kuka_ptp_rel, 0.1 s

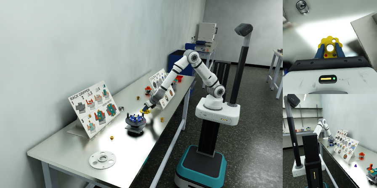R joints 47 39 108 -71 32 -61, 382 -503 24, -15 -58 -80, -97 25 0, 36. Torso joints 484. Base. Camera 1783 133 763, -84 -41 -36, -45 89 4

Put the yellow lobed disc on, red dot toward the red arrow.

PTP_REL {A1 -0.03, A2 -0.21, A3 -0.01, A4 0.30, A5 0.10, A6 -0.35}
GRIP(0.4)
